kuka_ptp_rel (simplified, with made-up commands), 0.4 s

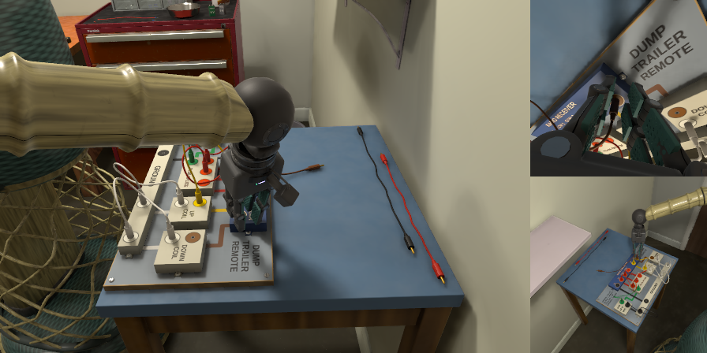R joints 117 48 54 106 124 70 89, 682 -206 61, -22 25 -94, -73 -69 -1, 20. Torso joints 513. Camera 850 -690 493, -21 79 -58, 97 23 -3

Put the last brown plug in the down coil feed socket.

PTP_REL {A1 6.35, A2 -3.25, A3 0.67, A4 0.89, A5 -4.41, A6 3.75, A7 -1.63}
